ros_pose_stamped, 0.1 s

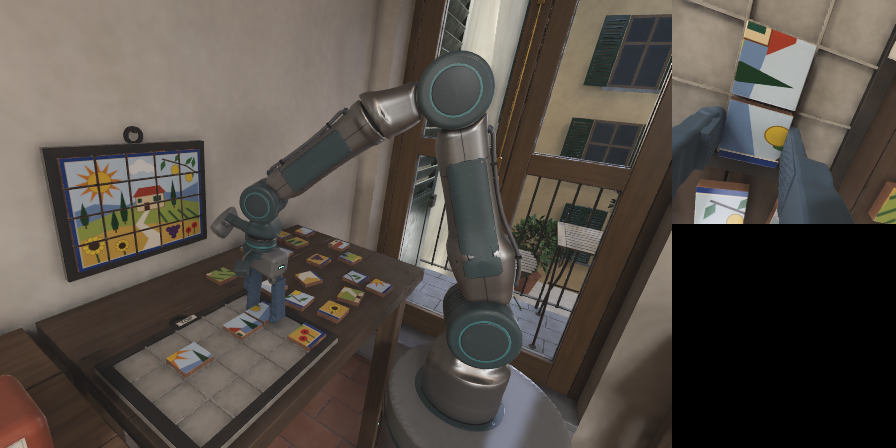R 469 124 889, 9 -1 -100, 100 -4 9, 55. Base. Camera 27 610 1332, 44 -83 -35, -86 -50 10
pose: {position: {x: 0.4687, y: 0.1235, z: 0.8886}, orientation: {x: 0.721, y: 0.692, z: 0.029, w: 0.033}}
gripper: {position: 0.0546}
base: {forward: 0.0000, left: 0.0000, turn_left: 0.000}

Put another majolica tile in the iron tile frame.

pose: {position: {x: 0.4685, y: 0.1238, z: 0.8884}, orientation: {x: 0.720, y: 0.692, z: 0.030, w: 0.039}}
gripper: {position: 0.0647}
base: {forward: 0.0002, left: 0.0001, turn_left: 0.000}
